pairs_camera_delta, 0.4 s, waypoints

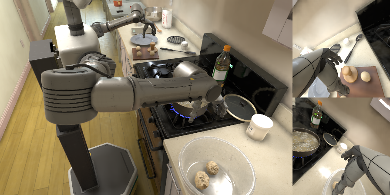R 222 64 728, 0 77 63, 94 -22 27, 104, tips 9 -10 133, 25 112 135, 7 113 135, -11 113 131. L 24 -510 1560, 0 78 63, -81 37 -46, 82, tips 11 -2 134, 25 -100 135, 6 -100 135, -11 -101 131. Base. Camera 1701, 0 -77 -63

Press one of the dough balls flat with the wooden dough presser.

R: position x=+0 y=+1 z=+0 thumb thumb_x=+0 thumb_y=+0 thumb_z=+0 | L: position x=-4 y=-5 z=+19 rotation rx=+0.1 ry=-1.1 rz=-1.3 grip=+2 thumb thumb_x=+0 thumb_y=+1 thumb_z=+0 index index_x=+0 index_y=-1 index_z=+0 middle middle_x=+0 middle_y=-1 middle_z=+0 ring ring_x=+0 ring_y=+0 ring_z=+0 | base forward=+0 left=+0 turn_left=+0.0
